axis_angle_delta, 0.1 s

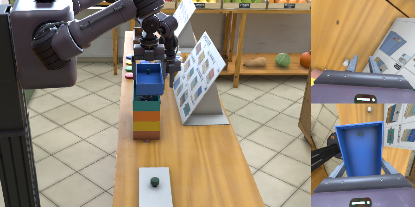R 406 25 218, 1 0 -100, 99 -15 1, 99. L 536 271 57, 0 0 -100, 96 26 0, 33. Base. Camera 137 -1403 840, 18 87 -45, 98 -20 2

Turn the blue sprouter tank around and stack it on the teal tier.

right position: -1.2 -0.7 -1.2; rotation: -0.23 0.97 -0.02 0.2; gripper: 8.8
left position: 0.0 0.0 0.0
base: 0.0 0.0 0.0
